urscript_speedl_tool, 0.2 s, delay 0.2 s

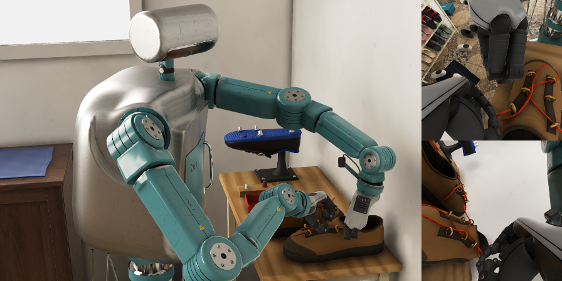R 293 695 1334, 57 82 8, 46 -40 79, 4, tips 18 33 106, 18 61 108, 6 43 74. L 353 730 1365, 5 83 55, 39 -52 76, 0, tips 18 -39 107, 19 -51 109, 7 -45 63. Base. Camera 817, -1 32 95, 100 2 0

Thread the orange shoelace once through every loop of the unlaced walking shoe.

speedl(in_tool([0.000, 0.000, 0.000, 0.00, 0.00, 0.00]), a=5) # right
rq_move(244) # right
set_thumb([0.000, 0.000, 0.000]) # right
set_index([0.000, 0.000, 0.000]) # right
set_middle([0.000, 0.000, 0.000]) # right
speedl(in_tool([0.006, -0.003, 0.011, 0.00, 0.15, -0.11]), a=5) # left
rq_move(255) # left
set_thumb([0.000, 0.000, 0.000]) # left
set_index([0.000, 0.000, 0.000]) # left
set_middle([0.000, 0.000, 0.000]) # left
set_base([0.000, 0.000, 0.00])
